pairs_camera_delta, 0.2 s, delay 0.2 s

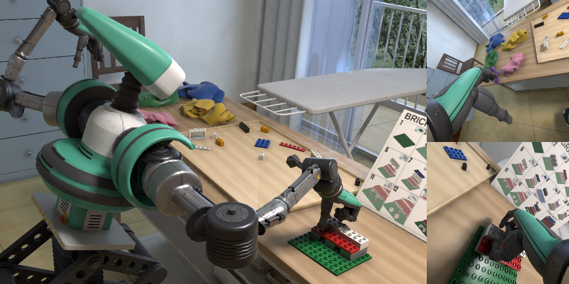R 305 214 1293, -5 92 39, 80 -20 56, 23, tips 16 20 107, 16 73 108, 6 44 67, -10 42 59, -22 40 54. L -413 -268 1688, -7 92 38, -52 29 -80, 96, tips 15 12 123, 21 -106 124, 4 -106 125, -13 -107 122, -28 -104 102. Base. Camera 719, 5 -92 -39

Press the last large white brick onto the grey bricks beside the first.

R: position x=+0 y=-2 z=-1 grip=-1 thumb thumb_x=+0 thumb_y=+0 thumb_z=+0 index index_x=+0 index_y=+0 index_z=-1 middle middle_x=+0 middle_y=+0 middle_z=+6 ring ring_x=+0 ring_y=+0 ring_z=+5 little little_x=+0 little_y=+0 little_z=+4 | L: position x=+0 y=+0 z=+0 | base forward=+0 left=+0 turn_left=+0.0
